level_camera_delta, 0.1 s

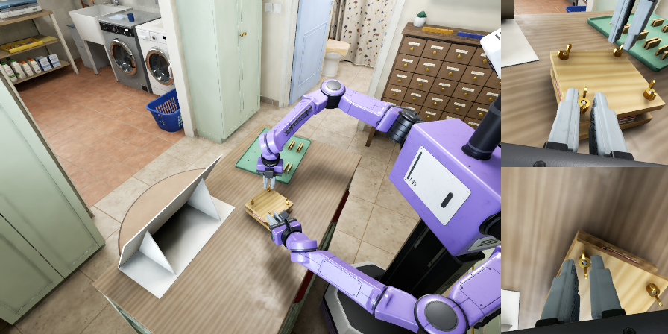R 70 780 756, 0 100 0, 99 0 -15, 16. L 77 793 604, -36 37 86, 92 0 39, 16. Base. Camera 868, 0 67 74, 100 1 0

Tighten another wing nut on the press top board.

R500499500500457500500 L506495489500500497500 B500500500
